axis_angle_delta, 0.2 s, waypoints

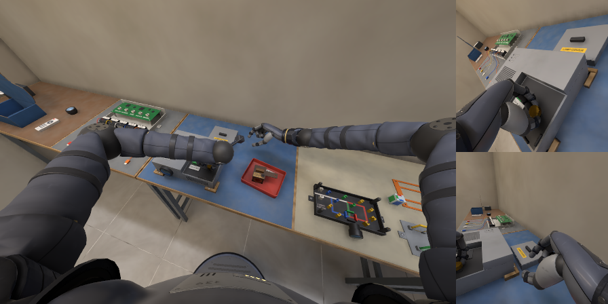R 618 -71 135, -6 71 -70, 83 43 36, 16, tips 15 25 125, 15 69 126, 7 43 74, -10 40 66, -21 39 60. L 498 112 83, 0 0 -100, -68 -74 0, 17, tips 14 -31 124, 24 -63 125, 7 -62 125, -10 -43 55, -22 -42 51. Base. Head 4 50. Camera 126 6 631, 64 5 -77, 7 -100 0

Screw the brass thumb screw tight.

right position: 0.0 0.0 0.0; gripper: 1.6; thumb: 0.0 0.0 0.0; index: 0.0 0.0 0.0; middle: 0.0 0.0 0.0; ring: 0.0 0.0 0.0; little: 0.0 0.0 0.0
left position: 0.1 0.0 -0.1; rotation: 0.00 0.00 -1.00 23.0; gripper: 0.2; thumb: 0.1 -1.7 -0.5; index: -0.1 0.6 -0.1; middle: 0.0 0.9 -0.4; ring: 0.0 0.1 0.0; little: 0.0 0.0 0.0
base: 0.0 0.0 0.0
